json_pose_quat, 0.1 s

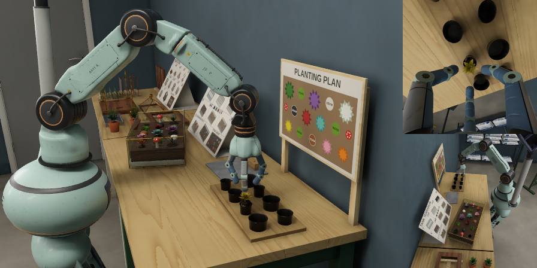R 483 -301 114, 0 0 -100, 55 -84 0, 49, tips 0 -33 147, 28 16 147, -28 17 147. Base. Camera 60 -1293 626, 27 91 -32, 95 -30 -4
{"arm": {"position": [0.483, -0.301, 0.114], "rotation": [0.000, 0.959, 0.284, 0.001], "gripper": 0.049, "thumb": [0.000, -0.033, 0.147], "index": [0.028, 0.016, 0.147], "middle": [-0.028, 0.017, 0.147]}, "base": [0.000, 0.000, 0.000]}

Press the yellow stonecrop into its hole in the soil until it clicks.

{"arm": {"position": [0.483, -0.300, 0.097], "rotation": [0.001, 0.959, 0.284, 0.002], "middle": [-0.029, 0.017, 0.146]}}
